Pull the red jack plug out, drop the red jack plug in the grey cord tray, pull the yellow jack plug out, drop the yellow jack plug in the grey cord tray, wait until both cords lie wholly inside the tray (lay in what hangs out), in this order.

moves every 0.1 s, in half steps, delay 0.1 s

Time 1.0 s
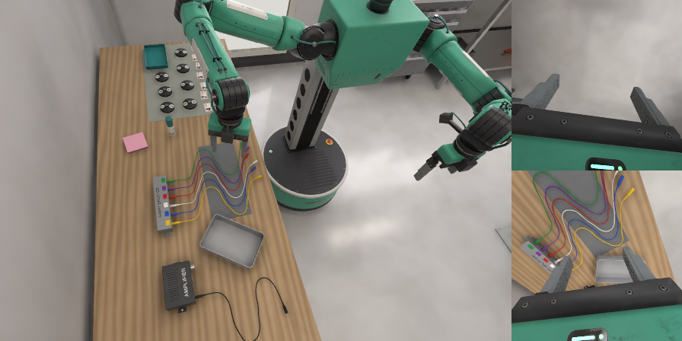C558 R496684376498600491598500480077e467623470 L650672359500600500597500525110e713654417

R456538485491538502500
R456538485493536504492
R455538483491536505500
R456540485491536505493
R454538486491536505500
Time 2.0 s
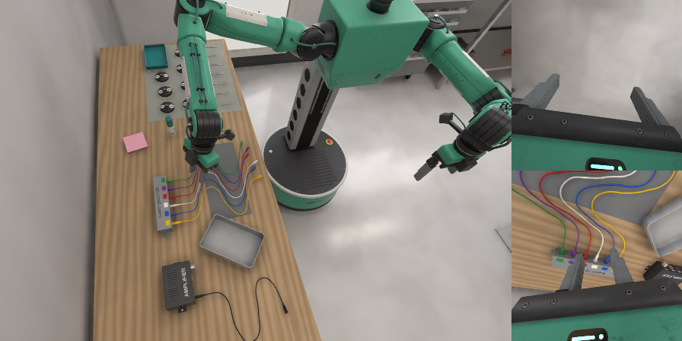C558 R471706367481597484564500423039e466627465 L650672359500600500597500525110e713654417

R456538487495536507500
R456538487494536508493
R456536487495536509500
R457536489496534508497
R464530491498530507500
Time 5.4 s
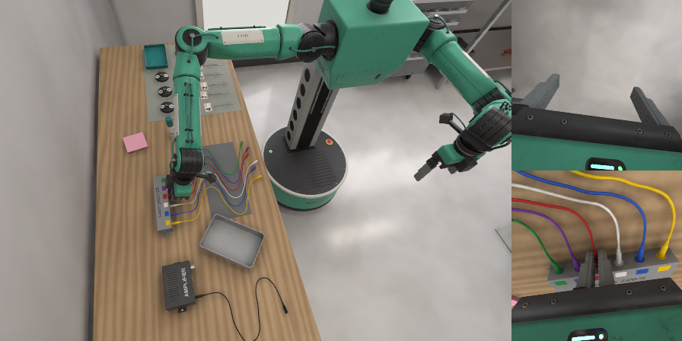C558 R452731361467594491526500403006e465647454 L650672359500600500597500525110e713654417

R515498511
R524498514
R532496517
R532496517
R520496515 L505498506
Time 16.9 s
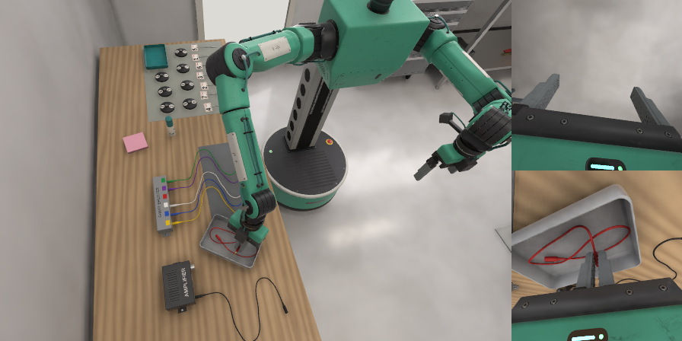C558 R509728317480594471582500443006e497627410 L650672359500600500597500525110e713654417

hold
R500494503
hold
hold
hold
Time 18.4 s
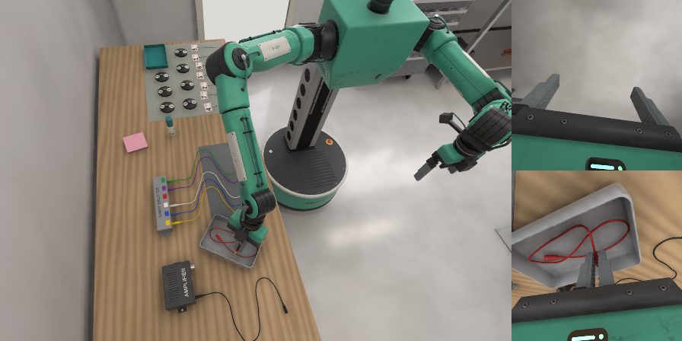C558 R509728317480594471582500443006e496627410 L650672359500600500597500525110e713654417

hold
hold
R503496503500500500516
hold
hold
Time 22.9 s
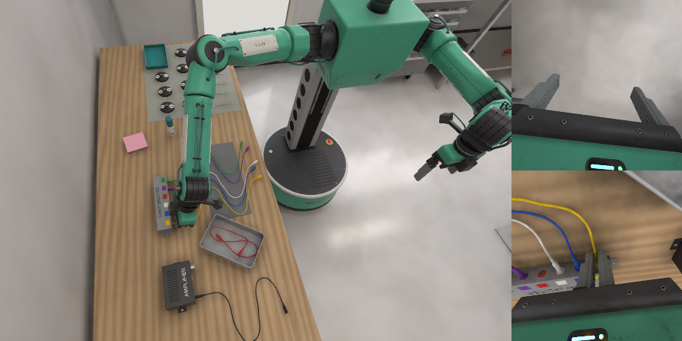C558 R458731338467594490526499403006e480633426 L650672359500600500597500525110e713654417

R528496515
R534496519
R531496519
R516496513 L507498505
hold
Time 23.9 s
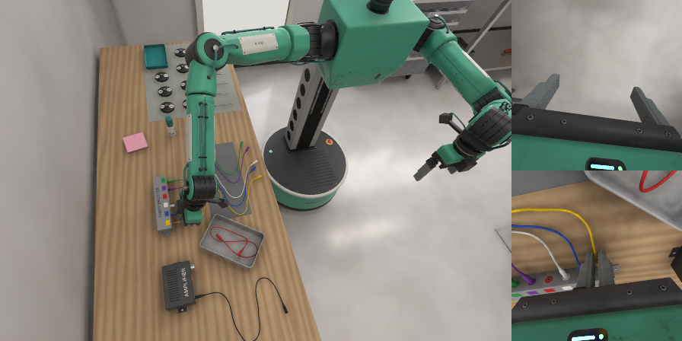C558 R463731340467594491526500403006e480633427 L650672359500600500597500525110e713654417

R508456509498500504500
R516428516498500507500
R526408522499500511500 L503498503
R538398531497500515500e496454532
R548398536497502515500
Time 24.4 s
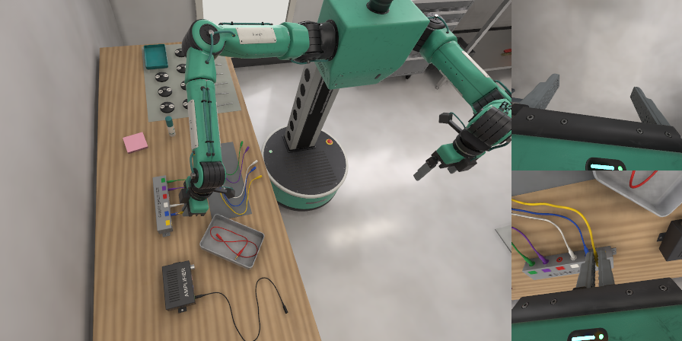C558 R468713344460591489526500404006e477625435 L650672359500600500597500525110e713655417

R553400542497502515500
R554402543497500515500
R554402543497500515500
R554402541497502515500
R556402542497502515500e524436516
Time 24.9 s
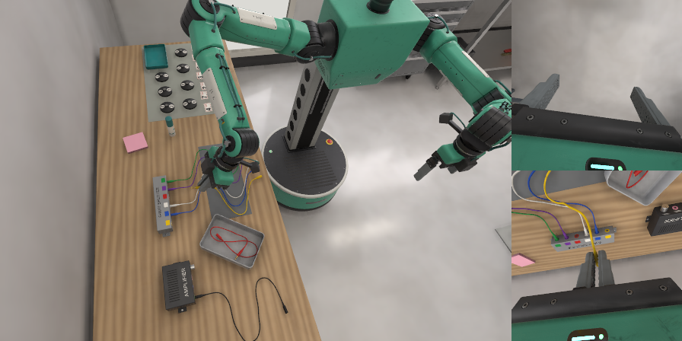C558 R480690353449585486526499404006e477616444 L650672359500600500597500525110e713655417

R557402544497500515500e528434518
R557402544497500515500e531436519
R556402542497500515500
R556402542497502515500
R557402541497502515500
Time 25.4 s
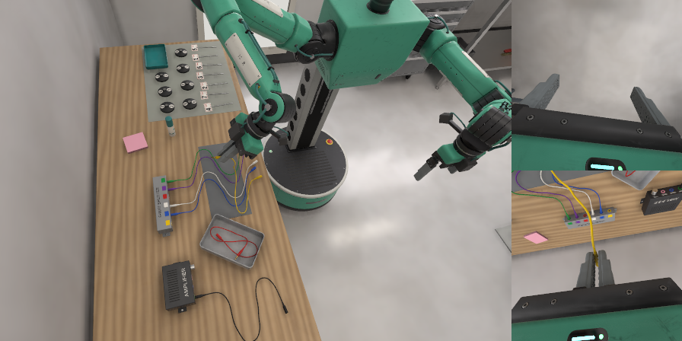C558 R496663364437575483526500403006e484597451 L650672359500600500597500525110e713655417

R559402542496500514500
R559402542496500514500
R556402542497500515500
R556402542497500515500
R557402541497500515500
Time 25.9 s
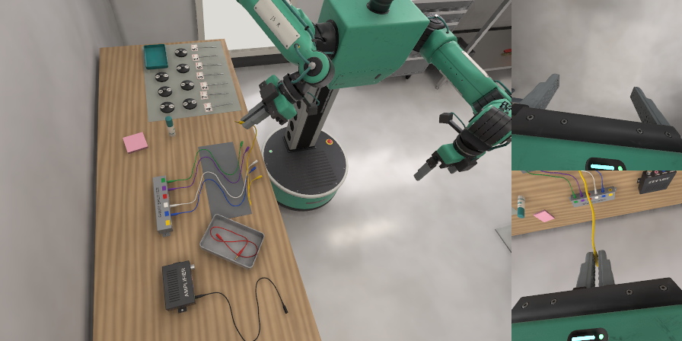C558 R510638374427566480526500404006e495582458 L650672359500600500597500525110e713655417

R556402542497502515500
R548398536497502515500e542460517
R536394528496500517500e526476510
R512398508494500515500e524482506
R493406488496500514500e528480503
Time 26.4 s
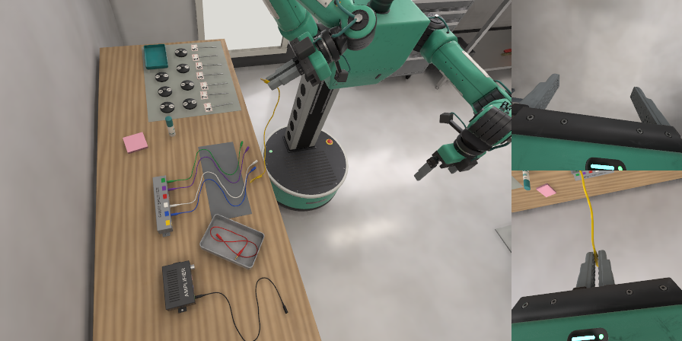C558 R520612381419554478526500403006e504573464 L650672359500600500597500525110e712654417

R478424467497500513500
R470442452496500511500
R464454444496500508500e509502467
R464456444496500508500e494516455
R463456445496500508500e497516456
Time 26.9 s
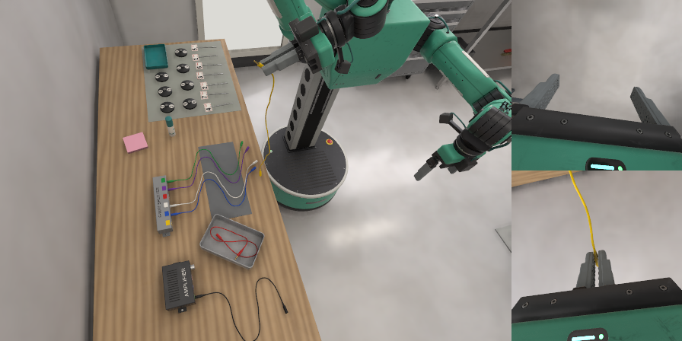C558 R512596368415547478526500403006e507572459 L650672359500600500597500525110e712654417

R463456445496500508500
R465458446498498507500
R467464447498498507500e507510455
R465478446e496522449
R461492444e499522449
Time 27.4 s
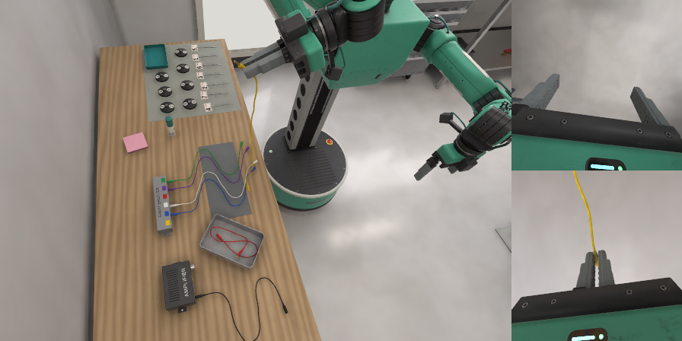C558 R502587353413542477526500403006e508575449 L650672359500600500597500526110e713654417

R463498443
R465496446
R468496446e512518451
R468496446e504530445
R466498443498496501500e499532449
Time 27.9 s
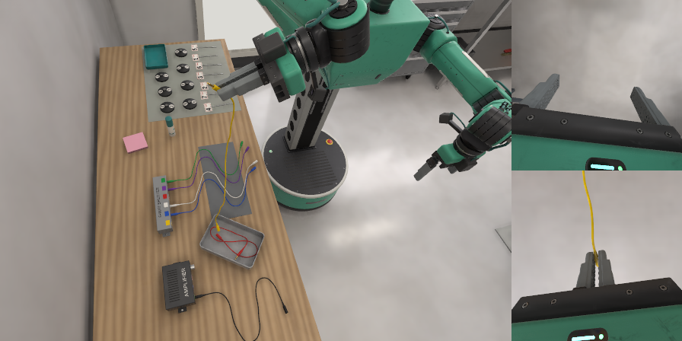C558 R493587338413542477526500403006e509580437 L650672359500600500597500525110e713655417

R465498446498492501500e502522459
R473498458498490501500e504516471
R483496473498492501500e501518476
R495496488500494500500e499514483
R502496499
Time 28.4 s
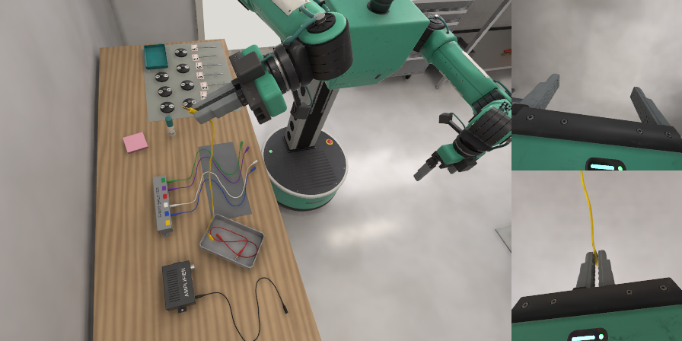C558 R486587327414542471532500405006e509585431 L650672359500600500597500525110e713655417

R503496503
hold
hold
hold
hold
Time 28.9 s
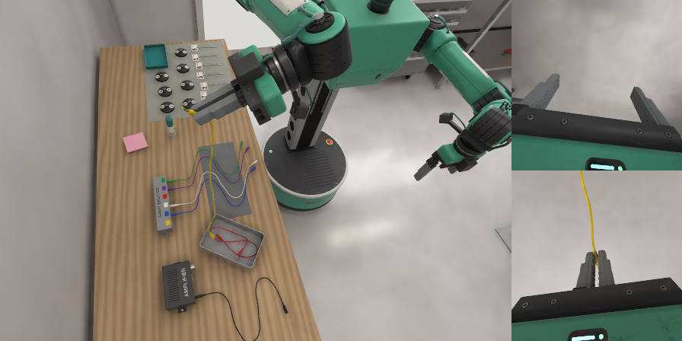C558 R486587327414542471532500405006e509585431 L650672359500600500597500525110e713654417

R502498506
hold
hold
hold
hold
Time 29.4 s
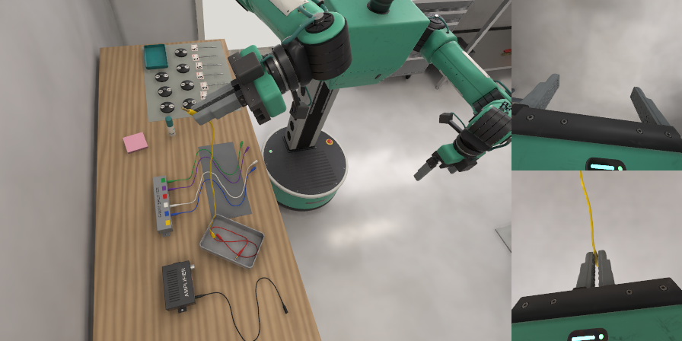C558 R486588327414542471532500405006e508585431 L650672359500600500597500525110e713654417

hold
hold
hold
hold
hold
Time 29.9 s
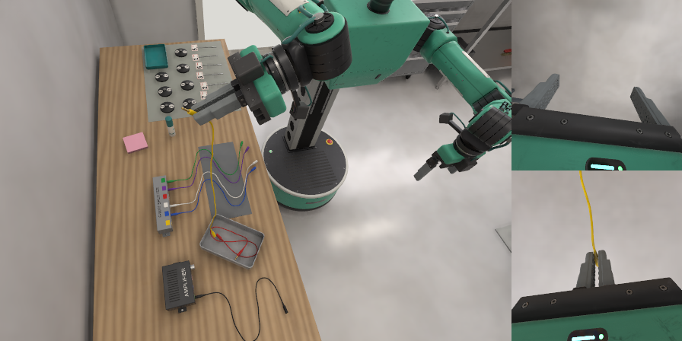C558 R486588327414542471532500405006e508585431 L650672359500600500597500525110e713654417

hold
hold
hold
hold
hold
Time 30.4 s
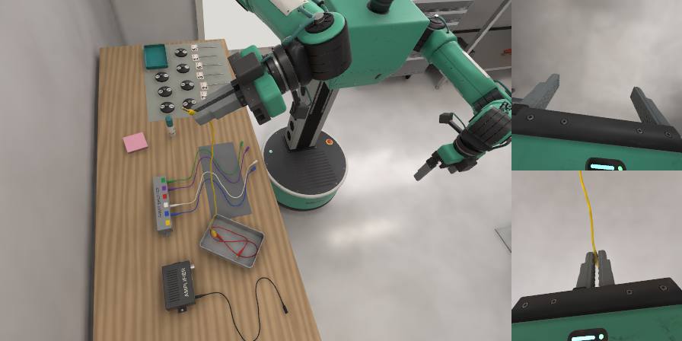C558 R486588327414542471532500405006e508585431 L650672359500600500597500525110e713654417

R504514505502500499500
R505536506502500496500
R504566507502500490500
R502588509504500486500
R502602506507500484500
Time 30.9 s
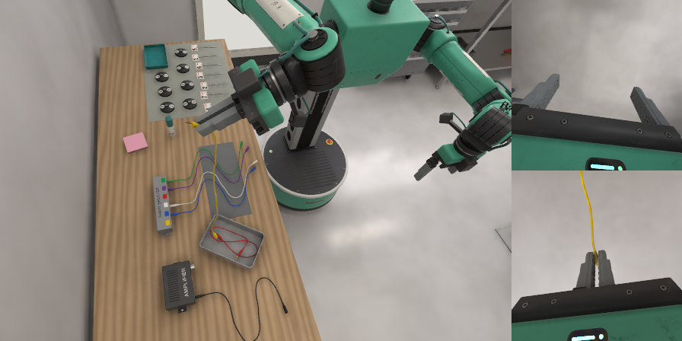C558 R487600328417548472532500405006e504589432 L650672359500600500597500525110e713654417

R505606503506498482500
R507608502506498482500
R506608501506496482500
R505608496506490482500
R507606489507484484500
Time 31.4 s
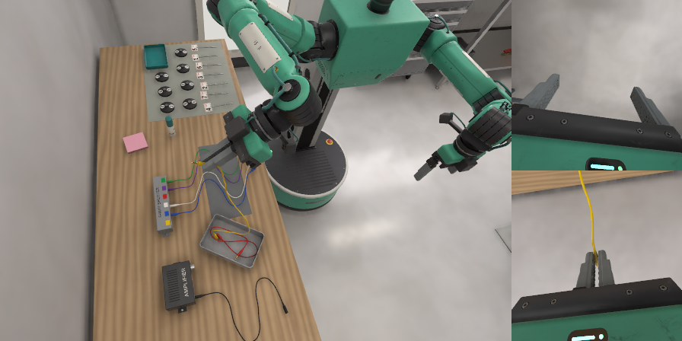C558 R487629327427562472536500407006e495599430 L650672359500600500597500525110e713654417

R509598482507476484500
R512588474507468486500
R514578470505464488500
R514572467505464491500
R514566467505462491500
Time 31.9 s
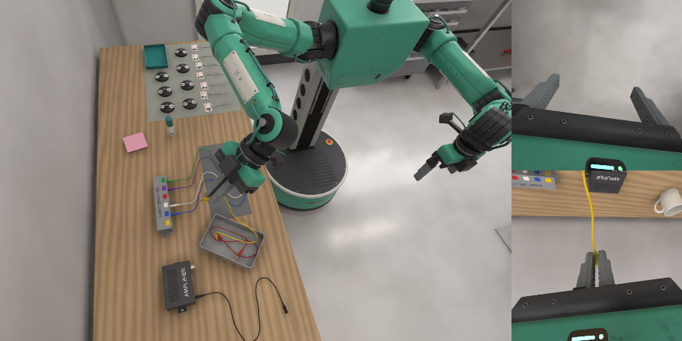C558 R490651321442571460557500418006e488608430 L650672359500600500597500525110e713655417

R513562469506462492500
R513560469506462492500
R513558469508462494500
R517562470508464494500
R521568472508464494500
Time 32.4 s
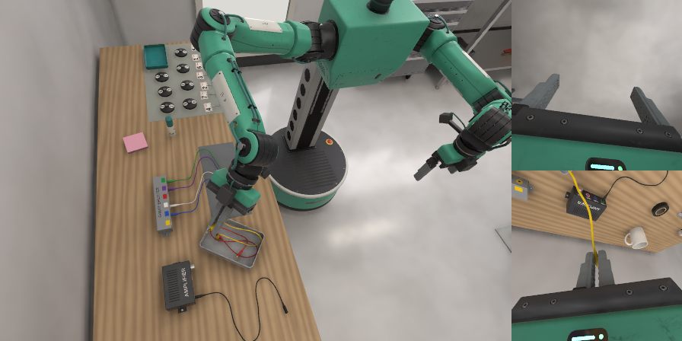C558 R493670310465578449583501444006e485618428 L650672359500600500597500525110e713655417

R524574475511464494500
R525580477513464494500
R527588483513472494500
R529598491513482494500
R530600509513494494500
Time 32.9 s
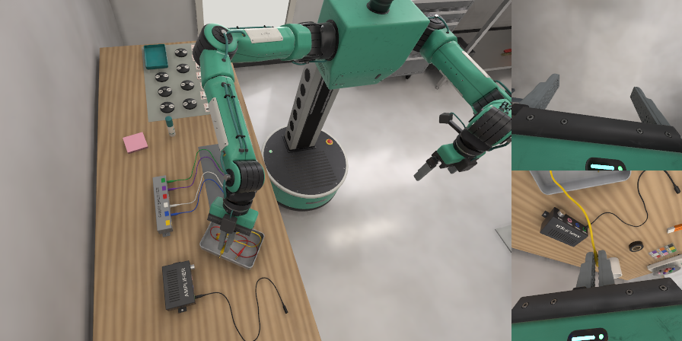C558 R499691305482585450594500467006e486623422 L650672359500600500597500525110e713655417

R533598522515504493500
R532596536516514494500e530506464
R530594543515520496500e532504466
R527584542512526495500e529508469
R524574542511530494500e531504469
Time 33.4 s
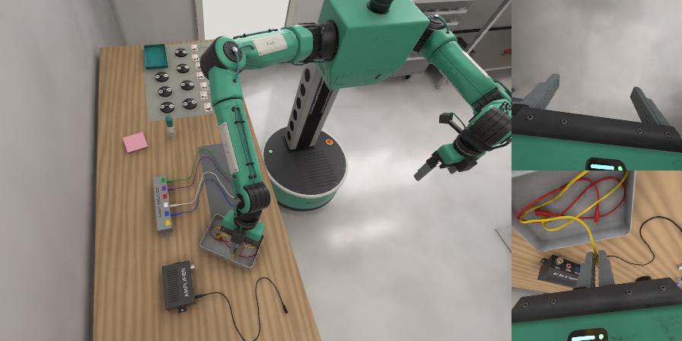C558 R507719313482592465590500456006e493627413 L650672359500600500597500525110e713655417

R518552534506526495500e533494470
R510532525503518497500e525494480
R506512513502508499500
hold
hold
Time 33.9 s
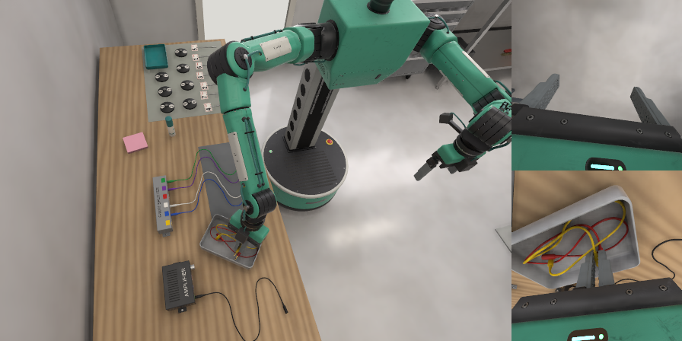C558 R510728317480594471583500444006e497626409 L650672359500600500597500525110e713654417

hold
hold
hold
hold
hold
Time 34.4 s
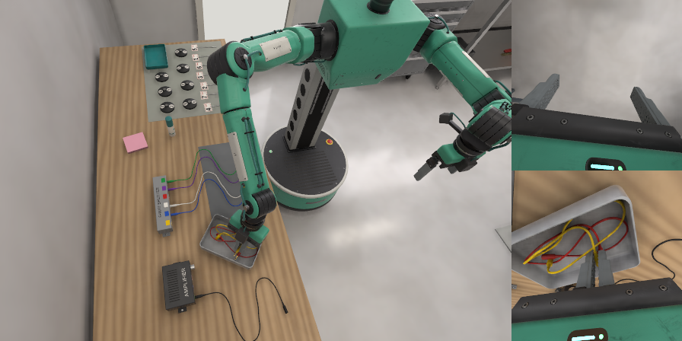C558 R510728317480594471583500444006e497626409 L650672359500600500597500525110e713655417

hold
hold
hold
hold
hold
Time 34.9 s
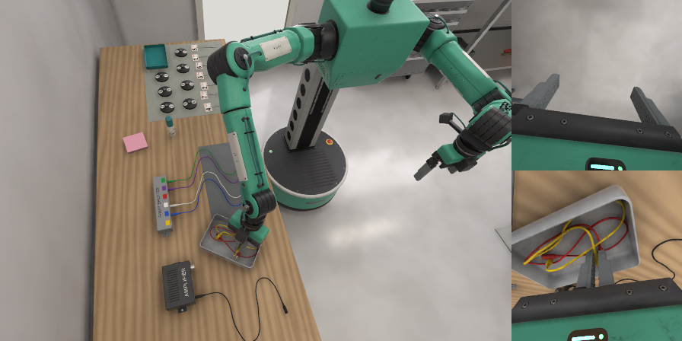C558 R510728317480594471583500444006e497626409 L650672359500600500597500525110e713655417

hold
hold
hold
hold
hold
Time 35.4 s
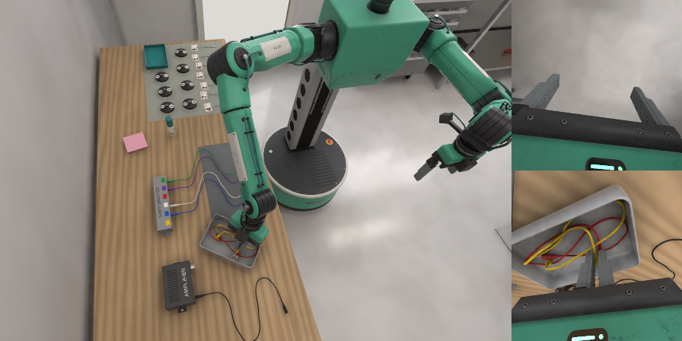C558 R510728317480594471583500444006e497626409 L650672359500600500597500525110e713655417

hold
hold
hold
hold
hold
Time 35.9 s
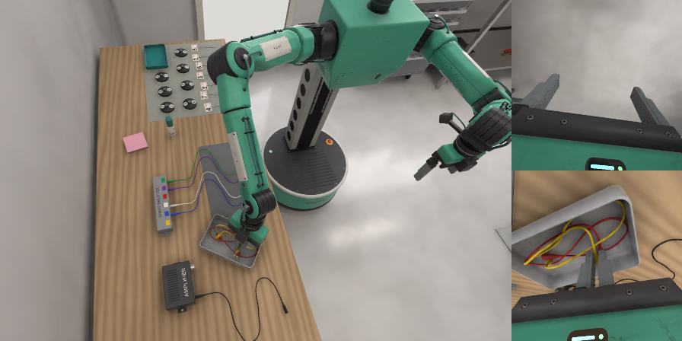C558 R510728317480594471583500444006e497626409 L650672359500600500597500525110e713655417

R500496503500500500516
hold
hold
R503496503
R503494503
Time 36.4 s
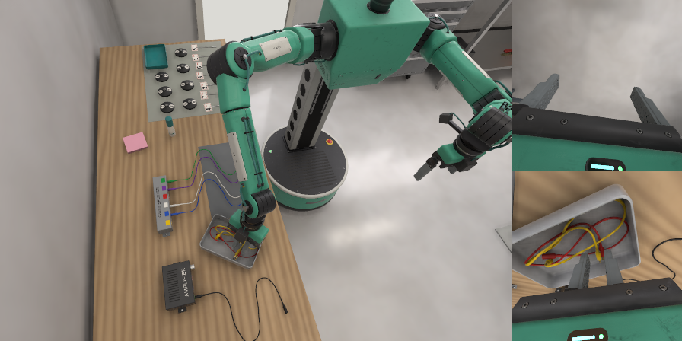C558 R510728317480594471583500444022e497626410 L650672359500600500597500525110e713655417

R503482503
R503464503500500500505
R502436506502500499500
R506412511505500496523
R515398521512500493500
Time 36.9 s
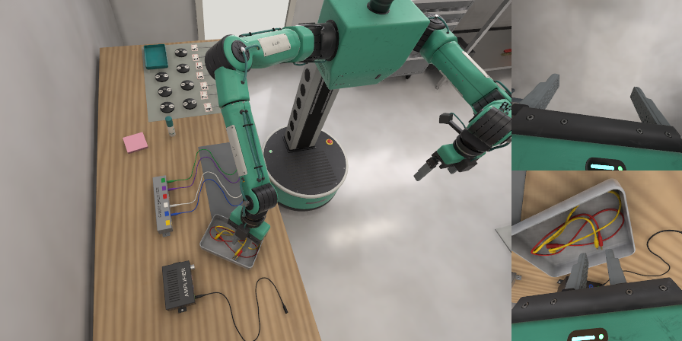C558 R510716318482594472583500444048e495622414 L650672359500600500597500525110e713655417

R522398533521500488523
R523400538524500485500
R523406538523500484509
R520426530518500488500
R515448521514500491500
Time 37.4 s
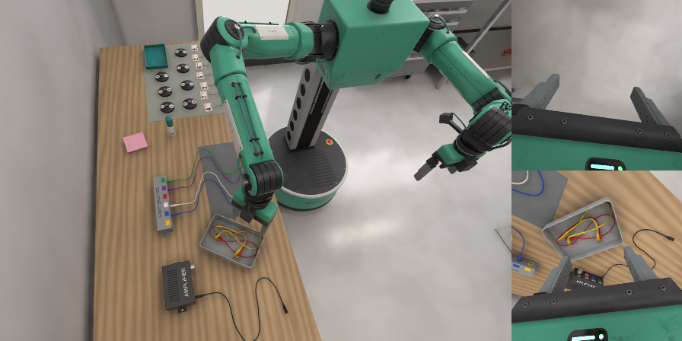C558 R515694325493599488583500444080e493616419 L650672359500600500597500525110e713655417

R509472514
hold
hold
hold
hold
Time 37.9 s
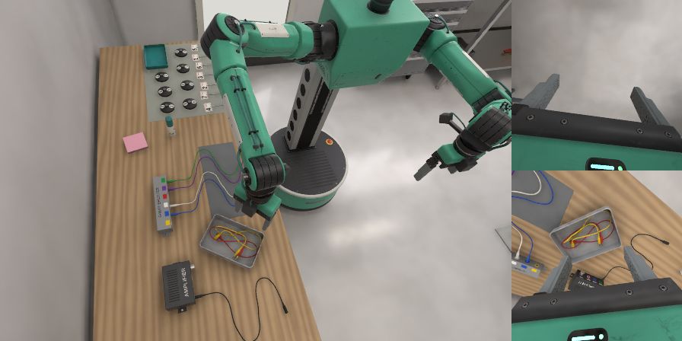C558 R516689327495600493583500444080e493615420 L650672359500600500597500525110e713655417

hold
hold
hold
hold
hold
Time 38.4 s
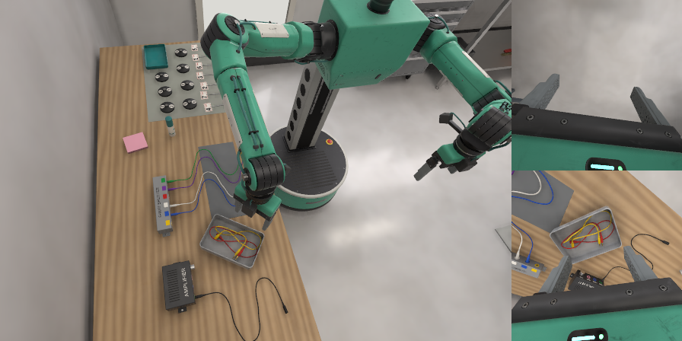C558 R516689327495600493583500444080e493615420 L650672359500600500597500525110e713655417

hold
hold
hold
hold
hold
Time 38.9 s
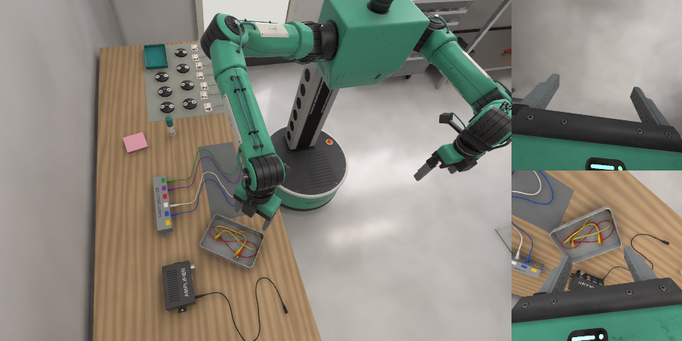C558 R516689327495600493583500444080e493615420 L650672359500600500597500525110e713655417

hold
hold
hold
hold
hold
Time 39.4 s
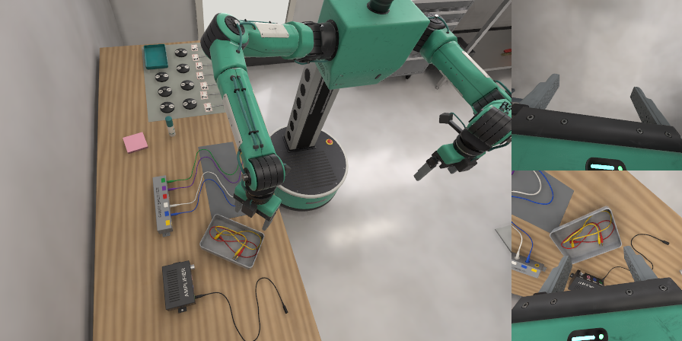C558 R516689327495600493583500444080e493615420 L650672359500600500597500525110e713655417

done
